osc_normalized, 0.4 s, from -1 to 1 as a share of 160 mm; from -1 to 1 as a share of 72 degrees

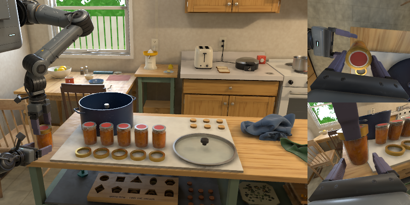R 249 -74 67, 7 98 -21, 100 -7 0, 81. L 250 -42 147, 0 -1 -100, -2 100 -1, 72. Base. Camera 985 -993 665, -22 91 -34, 97 23 0

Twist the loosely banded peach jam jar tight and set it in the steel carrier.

[0.089, 0.276, 0.144, -0.003, -0.001, -0.383, -0.78, 0.151, 0.464, 0.493, 0.004, -0.001, 0.183, -0.34, 0.000, 0.000, 0.000]
